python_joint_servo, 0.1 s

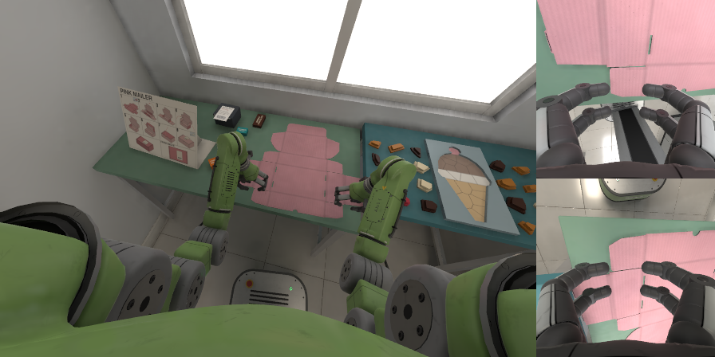R joints 20 -17 54 74 132 151 19, 440 -269 873, 3 24 -97, 10 97 24, 39, tips 18 -28 130, 18 28 130, -18 28 130, -18 -28 131. L joints -4 5 21 91 128 157 -152, 479 103 874, -2 -24 -97, -10 -96 24, 39, tips 18 28 131, 18 -28 131, -18 -27 131, -18 28 131. Torso joints 728. Base. Head 6 58. Camera 94 5 1560, 53 6 -85, 11 -99 0
right.servo_j([0.347, -0.292, 0.939, 1.291, 2.308, 2.630, 0.334])
right.gripper.move(0.039)
right.move_thumb(0.018, -0.028, 0.130)
right.move_index(0.018, 0.028, 0.130)
right.move_middle(-0.018, 0.028, 0.130)
right.move_ring(-0.018, -0.028, 0.131)
left.servo_j([-0.077, 0.086, 0.362, 1.591, 2.227, 2.748, -2.661])
left.gripper.move(0.039)
left.move_thumb(0.018, 0.028, 0.131)
left.move_index(0.018, -0.028, 0.131)
left.move_middle(-0.018, -0.027, 0.131)
left.move_ring(-0.018, 0.028, 0.131)
torso.move(0.728)
base.move(0.000, 0.000, 0.000)
head.move(0.106, 1.011)

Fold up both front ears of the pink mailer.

right.servo_j([0.350, -0.300, 0.945, 1.295, 2.305, 2.634, 0.328])
left.servo_j([-0.079, 0.078, 0.370, 1.595, 2.219, 2.756, -2.666])
left.gripper.move(0.040)
left.move_index(0.018, -0.028, 0.130)
base.move(0.001, 0.000, 0.000)
